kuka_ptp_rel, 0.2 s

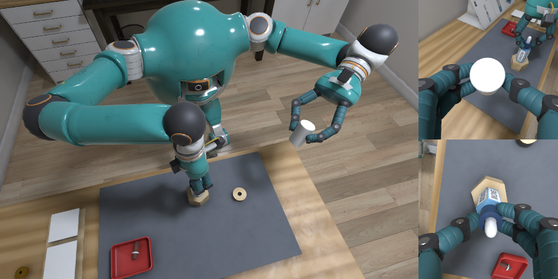R joints 128 64 -73 96 -73 100 -131, 520 -151 970, 0 0 -100, 97 24 0, 17, tips 0 -17 145, 12 18 146, -12 17 146. L joints 91 69 -18 106 -76 70 -97, 551 102 1096, 35 -79 -51, -92 -40 0, 25, tips 0 22 145, 12 -20 146, -12 -21 146. Torso joints 347. Base. Camera 744 -187 1496, -52 18 -84, 35 94 -1

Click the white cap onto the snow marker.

R: PTP_REL {A1 1.78, A2 0.45, A3 -2.69, A4 0.04, A5 1.14, A6 -1.75, A7 23.07}
R: GRIP(2.0)
R: SET_thumb({thumb_x 0.0, thumb_y 1.2, thumb_z -1.1})
R: SET_index({index_x 0.0, index_y -1.7, index_z -0.8})
R: SET_middle({middle_x 0.0, middle_y -0.2, middle_z -1.2})
L: GRIP(10.0)
